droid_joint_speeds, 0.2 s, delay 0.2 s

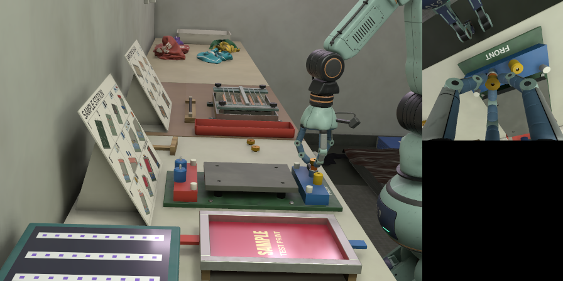R joints -16 -5 134 -4 42 -17, 279 80 87, 0 0 -100, 81 59 0, 21, tips 0 -19 146, 16 9 146, -16 9 146. Torso joints 208. Base. Camera 628 1444 561, -5 -95 -30, -100 4 5

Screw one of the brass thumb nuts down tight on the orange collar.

[0.01, 0.00, 0.00, 0.00, 0.00, 0.64, 0.81, 0.000, -0.022, 0.003, 0.019, 0.010, 0.006, -0.022, 0.012, 0.006, 0.000, 0.000, 0.000, 0.00]
